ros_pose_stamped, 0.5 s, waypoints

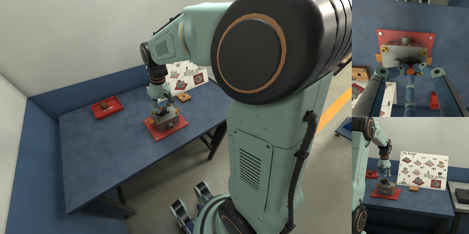R 440 -5 125, 1 1 -100, 43 90 1, 12, tips 0 -13 146, 12 7 146, -13 8 146. Camera 47 168 554, 55 -36 -76, -55 -84 0
pose: {position: {x: 0.4400, y: -0.0048, z: 0.1245}, orientation: {x: 0.223, y: 0.975, z: 0.005, w: 0.002}}
gripper: {position: 0.0116}
thumb: {thumb_x: 0.0000, thumb_y: -0.0127, thumb_z: 0.1457}
index: {index_x: 0.0117, index_y: 0.0070, index_z: 0.1457}
middle: {middle_x: -0.0131, middle_y: 0.0075, middle_z: 0.1460}

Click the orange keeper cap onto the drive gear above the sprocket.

pose: {position: {x: 0.4402, y: -0.0047, z: 0.1294}, orientation: {x: 0.223, y: 0.975, z: 0.004, w: 0.002}}
gripper: {position: 0.0172}
thumb: {thumb_x: 0.0000, thumb_y: -0.0168, thumb_z: 0.1463}
index: {index_x: 0.0148, index_y: 0.0087, index_z: 0.1464}
middle: {middle_x: -0.0161, middle_y: 0.0091, middle_z: 0.1464}
